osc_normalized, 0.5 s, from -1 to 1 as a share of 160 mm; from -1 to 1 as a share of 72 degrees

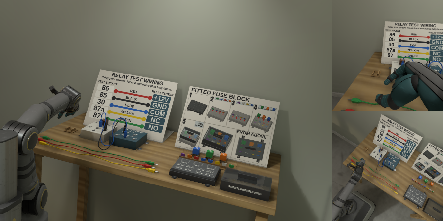R 413 99 138, 17 65 -74, 97 -24 0, 14, tips 13 21 104, 13 58 105, 5 37 62. Base. Camera -913 -713 640, 93 26 -27, 30 -95 11

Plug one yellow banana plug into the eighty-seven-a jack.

[-0.105, 0.214, -0.559, 0.003, -0.001, 0.140, 0.66, 0.000, 0.000, 0.000, 0.000, 0.000, 0.000, 0.000, 0.000, 0.000, 0.000, 0.000, 0.000]
